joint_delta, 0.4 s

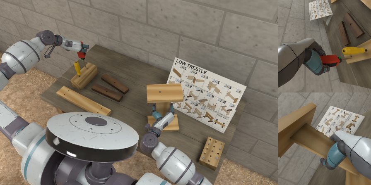R joints 64 31 -73 126 137 78 -13, 663 55 152, 75 66 -1, 66 -75 -1, 25, tips 22 29 150, 30 81 151, 7 66 151. L joints 113 89 -81 90 118 -45 -97, 731 668 250, 65 27 -71, -35 94 4, 35, tips 22 -28 153, 29 -84 154, 7 -82 154. Torso joints 408. Base. Camera -73 -300 1222, 53 36 -77, 51 -86 -4

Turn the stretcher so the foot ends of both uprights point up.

R501500499500500501497485t505544485i499484497m500492497 L498502503515488507517485t507447478i500532488m500515493 B500500500
